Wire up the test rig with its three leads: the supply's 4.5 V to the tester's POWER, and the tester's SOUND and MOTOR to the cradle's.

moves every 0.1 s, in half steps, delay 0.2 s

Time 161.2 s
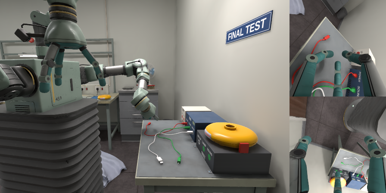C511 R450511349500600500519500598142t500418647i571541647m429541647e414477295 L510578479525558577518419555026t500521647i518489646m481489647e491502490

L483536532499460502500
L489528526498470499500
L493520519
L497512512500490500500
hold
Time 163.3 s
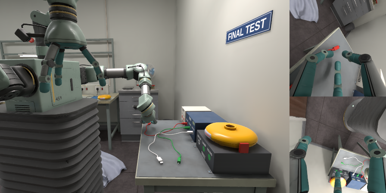C511 R451511349500600500519500598142t500418647i571541647m429541647e414477295 L506586488513559580510419558026t500521647i518489646m481489647e490508496

L491516541500536500500
L497524540500526500500
L504530535
L506534529
L506532520
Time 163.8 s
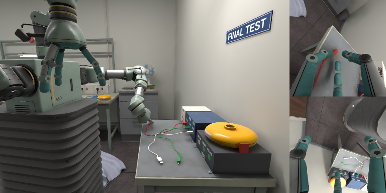C511 R450511349500600500519500598142t500418647i571541647m429541647e414477295 L505591496531559575523419554026t500521647i518489646m481489647e488513507

L503526514t500496500i497502500m504502500
L500518507t500495500i496502500
L498512503t500495500i496502500m504502500
L498510503t500495500i496501501m504501501
L498508503t500495500i496500501m504500501
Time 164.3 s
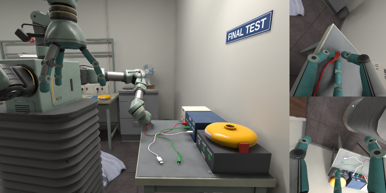C511 R450511349500600500519500598142t500418647i571541647m429541647e414477295 L506595497532559575523419554017t500517647i515494646m485494646e487517509

Lt500495500i495499501m505499501
Lt500495500i499496500m501497500
L497506505t500495500
Lt500495500
Lt500493496i488502496m511502496
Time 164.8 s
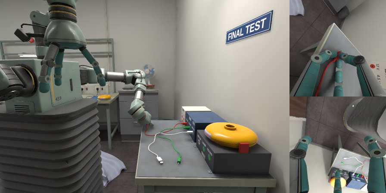C511 R450511349500600500519500598142t500418647i571541647m429541647e414477295 L506595497532558575523419554008t500510647i514497646m487497646e487518509

Lt500486491i479508489m521508489
Lt500480486i472512481m528512481
Li473511482
Li474510482m526510482
Lt500482488
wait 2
L496498502
L496490502499502502500
L498476503499506502500
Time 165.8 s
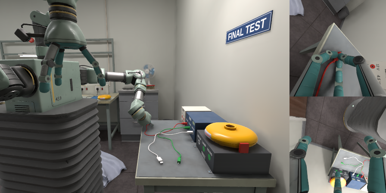C511 R450511349500600500519500598142t500418647i571541647m429541647e414477295 L506595498532558575523419554004t500508645i512498645m489498645e487518509

L501460503500514500500
L508442502501524498500e489470533
L514432499501534498500t500484491i473510482m527510482
L529430499501544498500
L542438500501550498500
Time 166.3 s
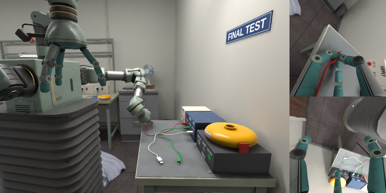C511 R450511349500600500519500598142t500418647i571541647m429541647e414477295 L507589498539558571528419551003t500506644i512498645m489498645e485514513

L557450499501554498500
L567462501502556497500t500485490i473510481m528511480
L573474502502556497500
L578486503502556497500
L582494503502558497500
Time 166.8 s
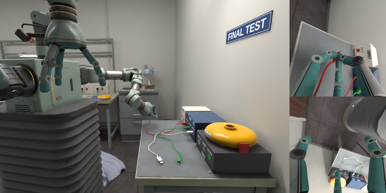C511 R451511349500600500519500598142t500418647i571541647m429541647e414477295 L519580497562558553544418537003t500505645i511497646m489497646e478516528

L584502500502558497500
L585508498503560495500
L585514498503560495500e465494542
L584518497500562496500t500486491i472510480e469488535
L583520499500560496500
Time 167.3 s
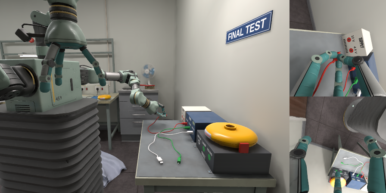C511 R451511349500600500519500598142t500418647i571541647m429541647e414477295 L536581497578556528552417519003t500505644i511497646m489497646e469518539

L577520500499556497500
L568518499499550497500
L554516500501538498500
L539510500500528500500
L523506500
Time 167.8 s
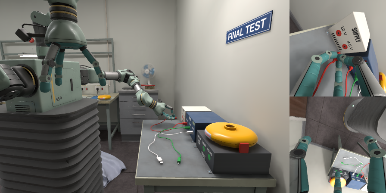C511 R451511349500600500519500598142t500418647i571541647m429541647e414477295 L549585496584554504554416502003t500505644i511497646m489497646e465517544

hold
L504498498498504499500
Lt500487492i471510480m529510480
hold
hold
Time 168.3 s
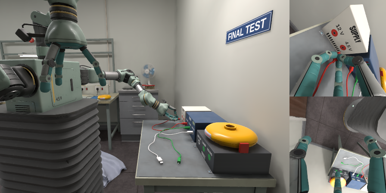C511 R451511349500600500519500598142t500418647i571541647m429541647e414477295 L552586496584554497554416499003t500505644i511497646m489497646e465517544

Li472509481
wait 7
L498496499503498499500
L501498498503496499500t500488492i471509480m529509479
L504498498503494499500
L513498498
L520498498502496501500
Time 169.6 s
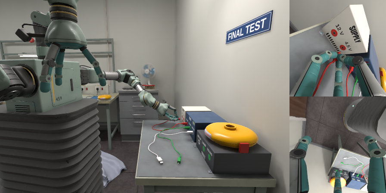C511 R451511349500600500519500598142t500418647i571541647m429541647e414477295 L552586496584554499554416499003t500505644i511497646m489497646e465517544

L523496500t500489493
L524496498
L522496499
L515496498
L509496501
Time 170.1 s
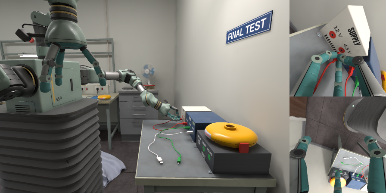C511 R451511349500600500519500598142t500418647i571541647m429541647e414477295 L556586495584554501554416499003t500505644i511497646m489497646e468517541

hold
L504498500
Lt500490495m530509479
hold
hold
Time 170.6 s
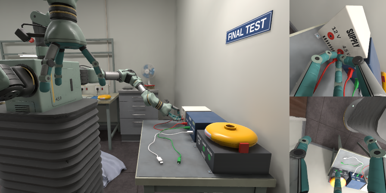C511 R450511349500600500519500598142t500418647i571541647m429541647e414477295 L557586496584555501555416499003t500505644i511497646m489496646e468516540

Li470509479
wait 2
L507496500
L512496500501500498500
L514494499505500499500
L514494499513500498500
L514496497524500498500
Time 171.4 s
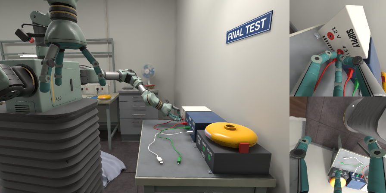C511 R450511349500600500519500598142t500418647i571541647m429541647e414477295 L558586496584555501555416499003t500504644i511496646m489496646e469516540

L512496496530500497500t500492495i470509479m530510478
L510498499513500498500
L511498502489500498500t500493496
L509498505468500499500
L509498508458500500500
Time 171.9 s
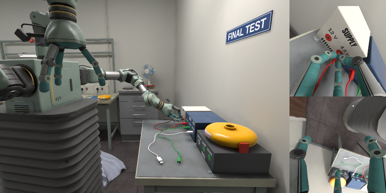C511 R450511349500600500519500598142t500418647i571541647m429541647e414477295 L558585495584554507554417489002t500504644i511495646m489496645e471516537

L509498508462500501500
L509498505472500500500m531510478
L508496502497500498500
L508496498516500496500t500494497
L508496498523500497500i469510479
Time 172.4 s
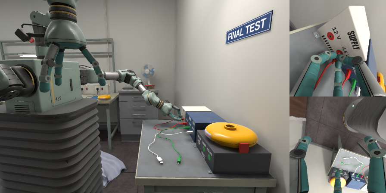C511 R450511349500600500519500598142t500418647i571541647m429541647e414477295 L558586496584555495555417507002t500504644i511495645m489495646e467517542

hold
hold
hold
hold
hold
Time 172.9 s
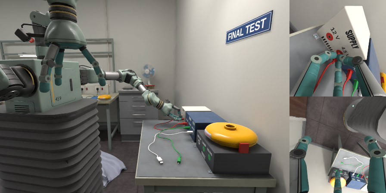C511 R450511349500600500519500598142t500418647i571541647m429541647e414477295 L558585496584555501555416499003t500504644i511495646m489495646e469517540

L508496498515500498500t500494497i469510478e522492476
L509496496528500496500m531510477
L509496496523500497500
L510496499505500499500t500495497
L510496503482498499500
L510498506465498500500
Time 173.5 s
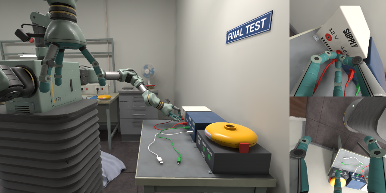C511 R450511349500600500519500598142t500418647i571541647m429541647e414478295 L559585495584554506554416491003t500504644i511495645m489495645e471515537

L508498507461500500500
L508496507468500499500
L506496501491500499500
L505496499514500499500
L507496497523500497500
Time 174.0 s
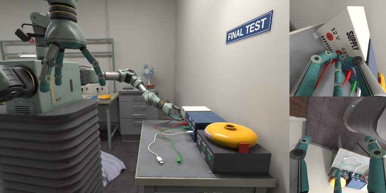C511 R450511349500600500519500598142t500418647i571541647m429541647e414478295 L559585496584555496555417507003t500504644i511495645m489495645e468517541

hold
Lm532510477
hold
hold
hold
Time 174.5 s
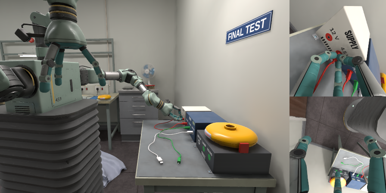C511 R450511349500600500519500598142t500418647i571541647m429541647e414478295 L559585496584554501554416499003t500504644i511495645m489496645e469516539

L507496500i469510477
L509496501
hold
L506496501
L504496500
L500496500
L497496501
L495496501
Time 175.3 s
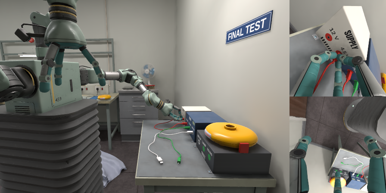C511 R450511349500600500519500598142t500418647i571541647m429541647e414478295 L559585496584554501554416499003t500504644i511495645m489495645e470516539

L493496500
hold
Li468509477
L496496500
Lm532509476
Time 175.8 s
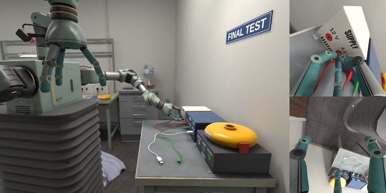C511 R451511349500600500519500598142t500418647i571541647m429541647e414478295 L559585496584554501554416499003t500505645i511496645m489496645e469516540

hold
Lt500496498i475507484m524510484
Lt500499500i491503496m510503496
Lt500501500i501500500m500499500
Lt500502500i502499500m499498500
Lt500503499i502498499m498498499
Lt500504499i502498499m497498499
Lt500508501i503496500m497496500
